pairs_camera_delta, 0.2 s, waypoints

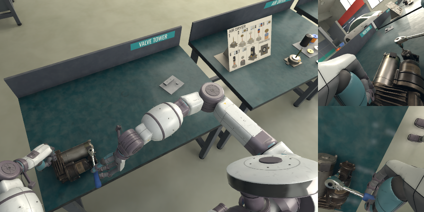R -284 299 1007, -89 45 2, 31 58 76, 13, tips 21 41 153, 34 71 154, 9 76 154. L -515 258 1062, 1 42 91, -35 85 -38, 0, tips 30 -54 100, 25 -62 154, 8 -54 93. Base. Camera 1134, 5 -58 -81

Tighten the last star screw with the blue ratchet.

R: position x=+23 y=-13 z=+17 rotation rx=+0.1 ry=-9.4 rz=-14.2 grip=-12 thumb thumb_x=+14 thumb_y=+47 thumb_z=-24 index index_x=-3 index_y=-14 index_z=-6 middle middle_x=-2 middle_y=-29 middle_z=-17 | L: position x=-3 y=+12 z=+17 rotation rx=-1.4 ry=-0.3 rz=+0.2 thumb thumb_x=+0 thumb_y=+0 thumb_z=+0 index index_x=+0 index_y=-5 index_z=+1 middle middle_x=+0 middle_y=+0 middle_z=+0 | base forward=+0 left=+0 turn_left=+0.0
